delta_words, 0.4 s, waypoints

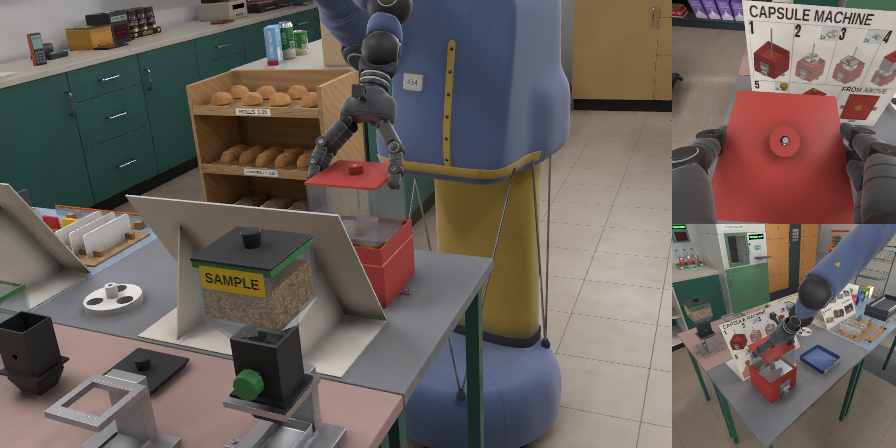R 0 420 1317, -27 79 -55, -90 0 44, 137, tips 0 -80 178, 15 80 178, -15 79 179. Base. Camera 654, -3 36 93, 100 9 0

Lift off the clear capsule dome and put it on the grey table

R left 7 up 139 away 5 close 15t500532503i500472503m500480504 B500500500
